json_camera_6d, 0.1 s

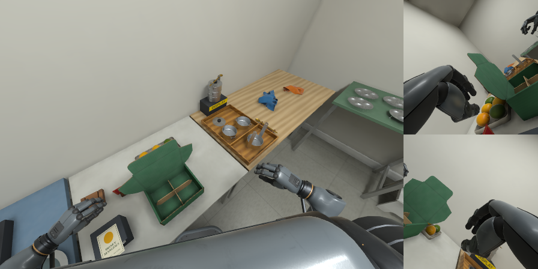R 247 167 567, -58 2 81, -55 -75 -37, 23, tips 17 27 124, 25 66 125, 6 66 124, -13 40 67. L -401 288 532, 38 -10 92, -40 88 26, 18, tips 17 -30 124, 25 -64 125, 6 -64 125, -13 -40 67. Base. Camera 770, 0 -64 -77
{"right": {"position": [0.247, 0.167, 0.567], "rotation": [-0.601, 0.662, -0.448, -0.549, -0.750, -0.370], "gripper": 0.023, "thumb": [0.017, 0.027, 0.124], "index": [0.025, 0.066, 0.125], "middle": [0.006, 0.066, 0.124], "ring": [-0.013, 0.040, 0.067]}, "left": {"position": [-0.401, 0.288, 0.532], "rotation": [0.832, 0.470, -0.295, -0.403, 0.877, 0.261], "gripper": 0.018, "thumb": [0.017, -0.030, 0.124], "index": [0.025, -0.064, 0.125], "middle": [0.006, -0.064, 0.125], "ring": [-0.013, -0.040, 0.067]}, "base": [0.000, 0.000, 0.000]}

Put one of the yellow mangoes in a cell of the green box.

{"right": {"position": [0.245, 0.162, 0.573], "rotation": [-0.600, 0.659, -0.452, -0.550, -0.751, -0.365], "gripper": 0.023, "thumb": [0.017, 0.027, 0.124], "index": [0.025, 0.066, 0.125], "middle": [0.006, 0.067, 0.124], "ring": [-0.013, 0.040, 0.067]}, "left": {"position": [-0.403, 0.285, 0.537], "rotation": [0.832, 0.467, -0.299, -0.402, 0.879, 0.255], "gripper": 0.018, "thumb": [0.017, -0.030, 0.124], "index": [0.025, -0.065, 0.125], "middle": [0.006, -0.064, 0.125], "ring": [-0.013, -0.040, 0.067]}, "base": [0.042, 0.002, 0.083]}
